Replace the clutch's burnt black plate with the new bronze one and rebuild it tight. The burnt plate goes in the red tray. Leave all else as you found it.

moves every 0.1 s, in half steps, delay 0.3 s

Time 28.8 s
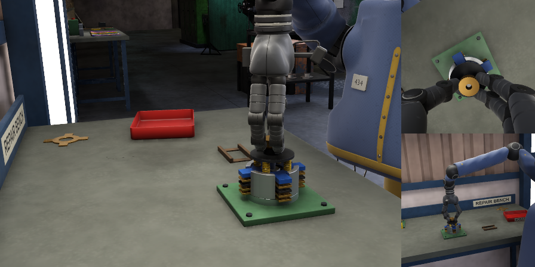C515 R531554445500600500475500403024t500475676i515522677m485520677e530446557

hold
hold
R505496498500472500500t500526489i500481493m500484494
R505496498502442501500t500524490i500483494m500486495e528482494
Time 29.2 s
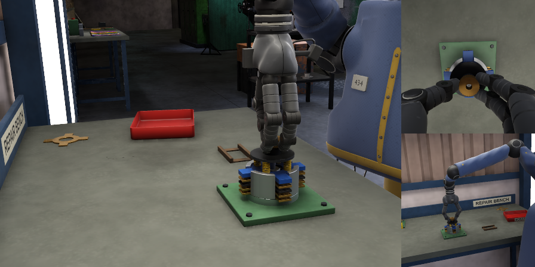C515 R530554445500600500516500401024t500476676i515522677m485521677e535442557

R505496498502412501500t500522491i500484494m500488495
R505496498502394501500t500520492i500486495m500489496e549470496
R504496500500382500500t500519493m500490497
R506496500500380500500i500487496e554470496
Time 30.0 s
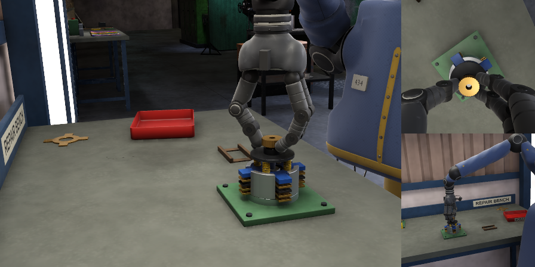C515 R530554445500600500598500478024t500475676i515522677m485521677e550432557

R504496502502414501500e500504496
R504496502500414500500e499502497
R503496503500416500500e501502498
R503496503500416500500e497504497
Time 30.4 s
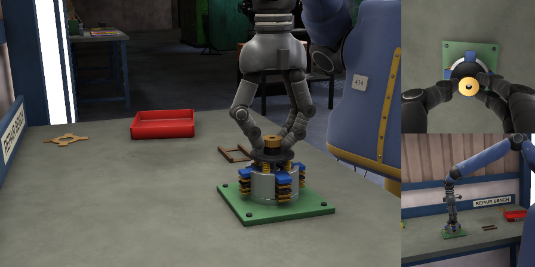C515 R530554444500600500592500539024t500475676i515523677m485521677e553430556

R503496503500416500500e494504498
R503496503500414500500e494504498
R501496503499414502500e495504496
R501496503499416502500e497504497
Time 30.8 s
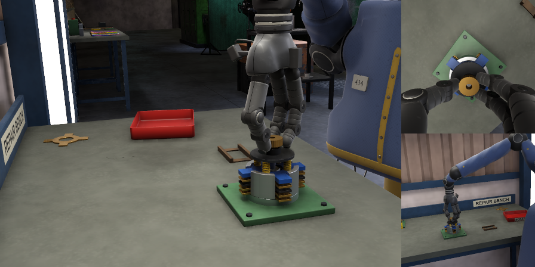C515 R531554444500600500553500584024t500475677i515523677m485521677e553430557

R501496503502416501500e495506496
R499496502502416501500e493506495
R499496502500416500500e497504497
R499496502499416502500e496502498
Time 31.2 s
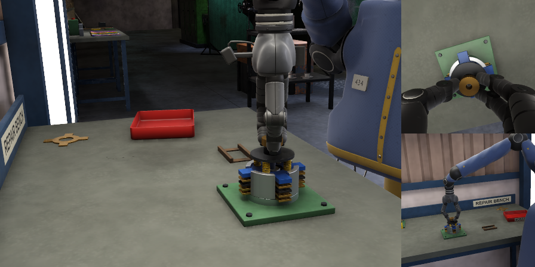C515 R531554444500600500503500600024t500475677i515523677m485521677e553430557

R499496502499414502500e494506498
R499496502500414500500e497504497
R498496499500416500500e497504497
R498496499500416500500e493506497
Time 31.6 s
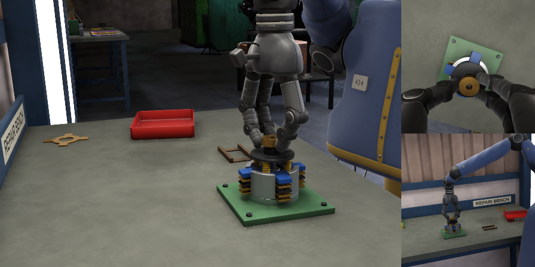C515 R531554445500600500438500579024t500475676i515523677m485522677e553430557

R498496499499416502500e497504497
R498496499499416502500e498504495
R499496497501416503500e493506495
R499496497500440500500
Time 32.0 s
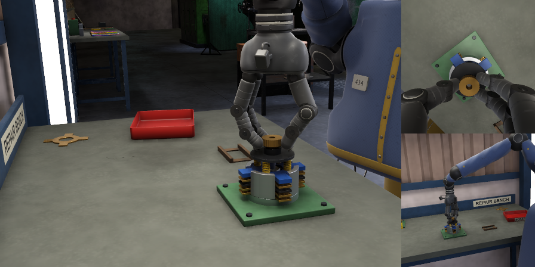C515 R531554445500600500404500529024t500475677i515523677m485522677e553430557

R499496497500472500500
hold
Re493506497
hold
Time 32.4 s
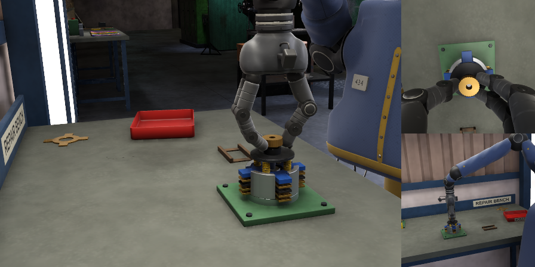C515 R531554445500600500401500488025t500475677i515523677m485521677e552431557

hold
R499496497499504502500t500516494i500489496m500492497
R501494498499512502500t500507498i500495499m500496499
R501494498500530500500t500499500i500501500m500501500
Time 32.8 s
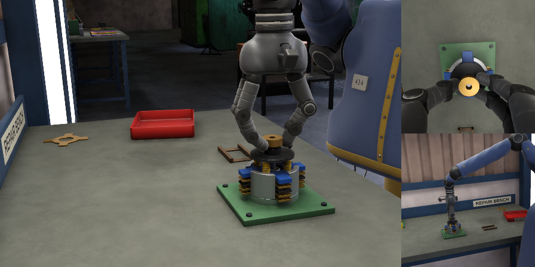C515 R531554445500600500401500487024t500475677i515523677m485521677e552431557

R499494497500552500500t500498500i500502500m500502500
R501496498500582500500t500497500i500503500m500503500
R503496499500608500500t500498500i500504500m500504500
R502498501497618501500t500496499i500506500m500506500
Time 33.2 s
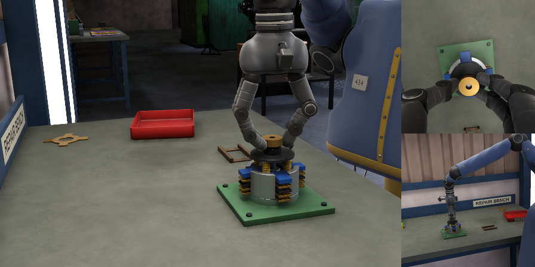C515 R531554445500600500400500507029t500472677i515524678m485523678e549432557

R502498501499618502500
R504498502500616500500m500504500
R502498501500616500500t500499500
R502498501500614500500
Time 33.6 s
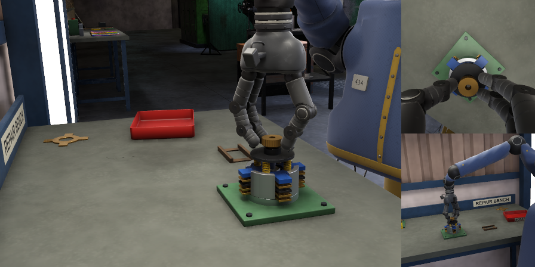C515 R531553445500600500436500577038t500469676i515529678m485529678e539438557

R502500501500612500500i500501500
R502500501500608500500
R502498501500606500500
R504498500500606500500e474536489
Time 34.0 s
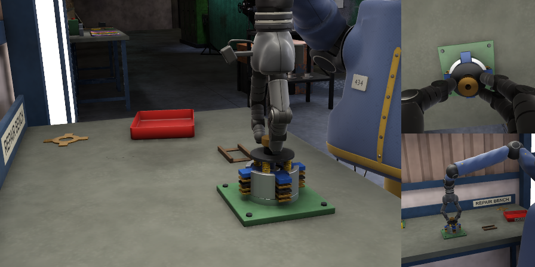C515 R531553445500600500514500599041t500467676i515530678m485531678e529447557

R504498500500606500500
R503498499500606500500
R502500501500606500500
R502500501500606500500e480532490
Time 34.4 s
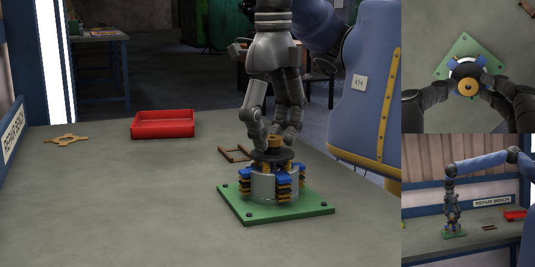C515 R531553445500600500573500568041t500467676i515531678m485531678e524452556

R502498501500602500500
R502496501500598500500
R504498500500598500500e489524491
R503498499500598500500e496512494
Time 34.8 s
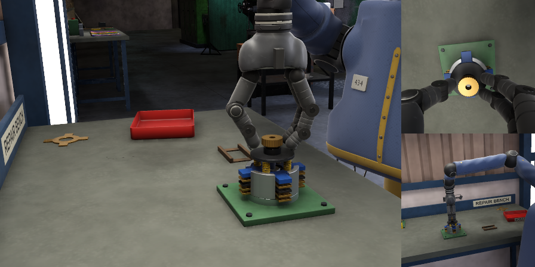C515 R530553445500600500600500498041t500467676i515531678m485531678e519459555

R503498499500598500500e500506496
R502498501500596500500e499506497
R502500501500596500500e499506497
R502498501497598501500e499502497
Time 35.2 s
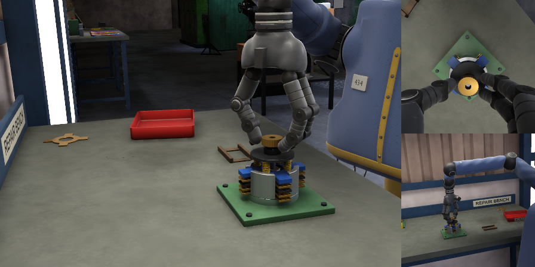C515 R531553445500600500574500433041t500467676i515531678m485531678e516463554

R502498501497598501500e499502497
R504498502498598499500e499504497
R502498501500596500500e502504496
R502498501500598500500e500504496
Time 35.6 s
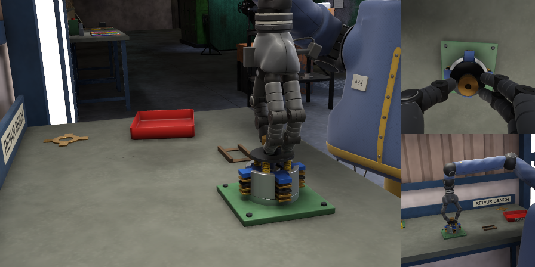C515 R531553445500600500513500401041t500467676i515531678m485531678e516463553

R503498499498586499500e499504497
R503498499498550499500
hold
R504496502500502500500
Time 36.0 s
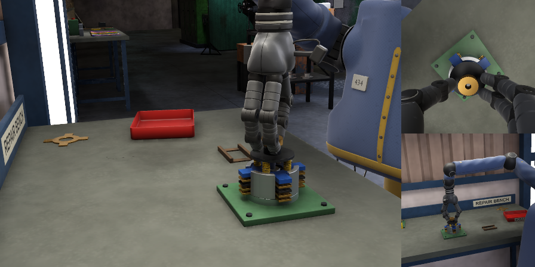C515 R531553445500600500446500416041t500467676i515531678m485531678e517463553

hold
hold
Rt500505500i500495500m500495500e505494498
R502498501500498500500t500511500i500489500m500489500
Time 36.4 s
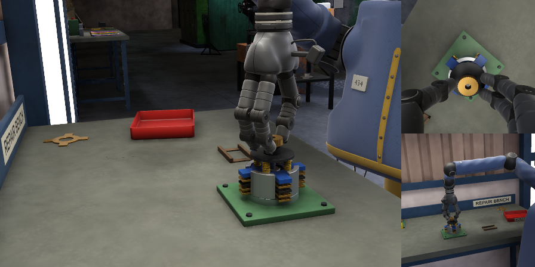C515 R531553445500600500435500424041t500467676i515531678m485531678e516463554

Rt500511500i500489500m500489500e511486500
R503498499500496500500t500501500i500493500m500494500e515482500
R501498498499496502500t500504498i500500499m500500499e515482500
R503500499499492502500t500511495i500496497m500495497e514482502
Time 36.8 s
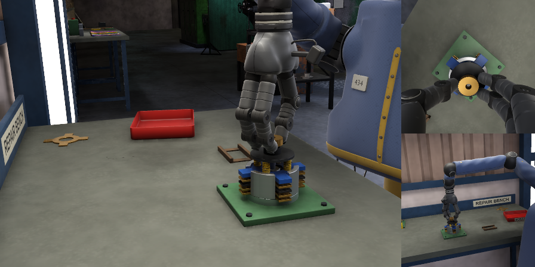C515 R531553445500600500435500424028t500473677i515523678m485523678e518461554

R502498501500474500500t500518493i500492496m500491496e514482502
R503496499500452500500i500491497
R501496498500424500500t500517494i500490497m500489496
R501496498500404500500m500489497
